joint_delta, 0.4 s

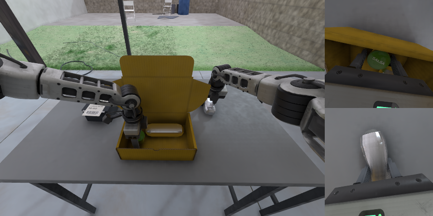R joints 81 18 -102 33 -86 64 -160, 654 -246 16, 21 -1 -98, -7 -100 0, 45. L joints 96 26 -119 98 -87 63 -21, 431 100 21, 0 0 -100, 100 -1 0, 66. Torso joints 404. Base. Head 0 42. Camera 124 0 464, 74 0 -67, 0 -100 0

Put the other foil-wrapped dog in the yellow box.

R566542502585497554538498 L567529543538553560491496 B500500500
